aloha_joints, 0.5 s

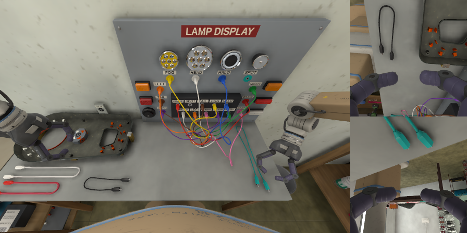R joints 89 43 -135 74 -70 53 -121, 236 -358 940, -61 40 -68, -59 -81 5, 29, tips 0 -23 130, 0 22 131. L joints 116 76 -109 126 -76 17 -30, 295 349 1070, 4 -29 -96, 99 13 0, 26, tips 0 22 130, 0 -21 131. Torso joints 608. Base. Head 0 50. Camera 93 0 1472, 64 0 -77, 0 -100 0
[2.018, 1.324, -1.894, 2.204, -1.335, 0.299, -0.520, 0.21, 0.000, 0.022, 0.130, 0.000, -0.021, 0.131, 1.559, 0.746, -2.362, 1.292, -1.225, 0.921, -2.115, 0.23, 0.000, -0.023, 0.130, 0.000, 0.022, 0.131, 0.608, 0.000, 0.000, 0.000, 0.001, 0.879]

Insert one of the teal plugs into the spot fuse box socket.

[2.020, 1.325, -1.892, 2.206, -1.337, 0.301, -0.520, 0.21, 0.000, 0.022, 0.130, 0.000, -0.021, 0.131, 1.625, 0.495, -2.504, 1.501, -1.203, 0.652, -2.436, 0.23, 0.000, -0.023, 0.130, 0.000, 0.022, 0.131, 0.607, 0.000, 0.000, 0.000, 0.001, 0.879]
